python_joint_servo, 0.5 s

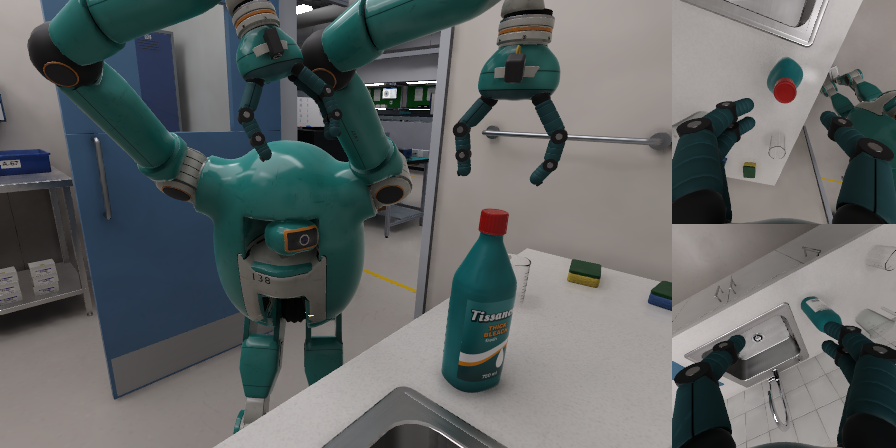R joints 148 49 -71 92 127 -85 -29, 369 63 1264, 14 36 -92, -43 86 27, 87, tips 0 -53 146, 12 52 147, -12 52 147. L joints 161 4 108 90 -133 -104 -2, 412 340 1233, 0 0 -100, -51 -86 0, 74, tips 0 50 146, 12 -41 147, -12 -41 147. Torso joints 433. Camera 905 120 1299, -96 0 -29, -1 100 2
right.servo_j([2.584, 0.855, -1.240, 1.604, 2.218, -1.487, -0.512])
right.gripper.move(0.087)
right.move_thumb(0.000, -0.053, 0.146)
right.move_index(0.012, 0.052, 0.147)
right.move_middle(-0.012, 0.052, 0.147)
left.servo_j([2.805, 0.074, 1.877, 1.564, -2.318, -1.811, -0.036])
left.gripper.move(0.074)
left.move_thumb(0.000, 0.050, 0.146)
left.move_index(0.012, -0.041, 0.147)
left.move_middle(-0.012, -0.041, 0.147)
torso.move(0.433)

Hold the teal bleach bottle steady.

right.servo_j([2.343, 0.927, -1.172, 1.762, 2.066, -1.190, -0.784])
right.gripper.move(0.097)
right.move_thumb(0.000, -0.058, 0.145)
right.move_index(0.012, 0.057, 0.146)
right.move_middle(-0.012, 0.057, 0.146)
left.servo_j([2.822, 0.074, 1.957, 1.577, -2.326, -1.751, -0.308])
left.gripper.move(0.053)
left.move_thumb(0.000, 0.039, 0.145)
left.move_index(0.012, -0.031, 0.146)
left.move_middle(-0.012, -0.031, 0.146)
